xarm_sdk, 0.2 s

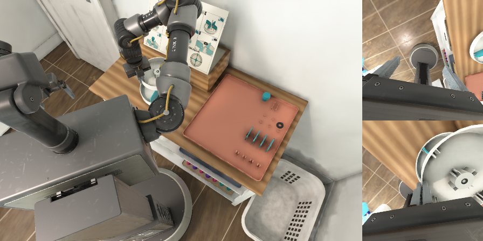R 449 -228 175, 3 2 -100, 10 -99 -1, 3. L 371 110 312, 0 0 -100, 0 -100 0, 110. Base. Camera -242 -226 1003, 44 -11 -89, -35 -93 -6
right.set_servo_cartesian([448.8, -227.6, 175.4, -179.1, -2.0, 5.7])
right.set_gripper_position(21)
left.set_servo_cartesian([371.3, 110.5, 311.9, 180.0, 0.0, 0.1])
left.set_gripper_position(850)
base.move(0.0, 0.0, 0.0)

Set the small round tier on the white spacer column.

right.set_servo_cartesian([449.0, -227.5, 163.1, -179.5, -2.1, 5.8])
right.set_gripper_position(0)
left.set_servo_cartesian([371.1, 109.7, 312.0, 180.0, 0.0, 0.1])
base.move(0.2, -0.2, 0.0)
